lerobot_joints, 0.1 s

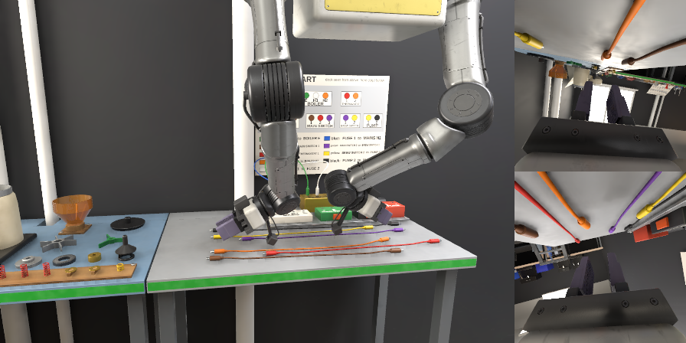R joints -29 -3 -47 74 -66 -102 -34, 44 -107 77, 20 -82 -53, 98 20 7, 26. L joints -41 3 -12 86 -67 -80 -44, 28 336 66, 3 88 -48, -100 3 -1, 26. Torso joints 664. Base. Camera -770 379 368, 97 -16 -19, -16 -99 0
{"right_j1.pos": -28.5, "right_j2.pos": -2.9, "right_j3.pos": -47.2, "right_j4.pos": 73.6, "right_j5.pos": -65.5, "right_j6.pos": -102.4, "right_j7.pos": -34.1, "right_grip.pos": 27, "left_j1.pos": -40.5, "left_j2.pos": 3.3, "left_j3.pos": -12.1, "left_j4.pos": 86.1, "left_j5.pos": -67.2, "left_j6.pos": -79.6, "left_j7.pos": -44.3, "left_grip.pos": 27, "t1.pos": 664.4, "forward.pos": 0.0, "left.pos": 0.0, "turn_left.pos": 0.0}

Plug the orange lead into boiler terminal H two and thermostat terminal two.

{"right_j1.pos": -27.2, "right_j2.pos": -3.8, "right_j3.pos": -48.0, "right_j4.pos": 66.6, "right_j5.pos": -66.8, "right_j6.pos": -103.2, "right_j7.pos": -34.6, "right_grip.pos": 27, "left_j1.pos": -40.2, "left_j2.pos": 3.4, "left_j3.pos": -12.3, "left_j4.pos": 85.0, "left_j5.pos": -67.7, "left_j6.pos": -79.6, "left_j7.pos": -44.3, "left_grip.pos": 27, "t1.pos": 664.4, "forward.pos": 0.0, "left.pos": 0.2, "turn_left.pos": 0.0}
